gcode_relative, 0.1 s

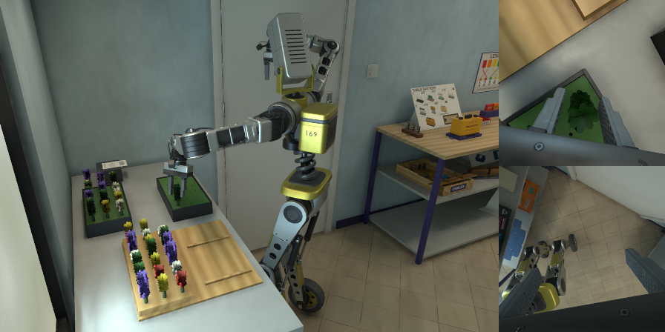R 297 -358 475, 0 0 -100, 0 -100 0, 110. L 396 352 115, -3 26 -97, 100 10 0, 44. Base. Camera -467 1410 839, 41 -81 -41, -89 -45 0

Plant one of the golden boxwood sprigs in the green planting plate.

T2 G91 G1 X-0.4 Y9.8 Z11.3 A0.0 B0.0 C0.0 S48.3
